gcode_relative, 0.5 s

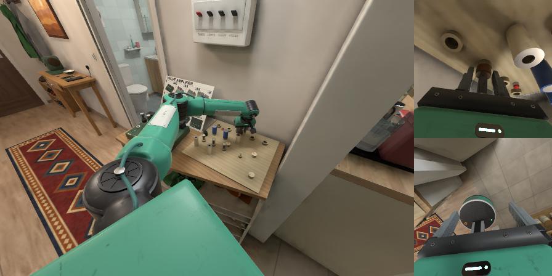R 551 -186 250, 0 0 -100, 0 -100 0, 110. L 709 488 39, 21 31 -93, -82 57 0, 41. Base. Head 52 40. Camera 108 68 569, 47 60 -64, 79 -62 0

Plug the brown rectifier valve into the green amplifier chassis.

T2 G91 G1 X-0.3 Y-0.3 Z18.6 A-0.1 B-0.3 C0.0 S35.1
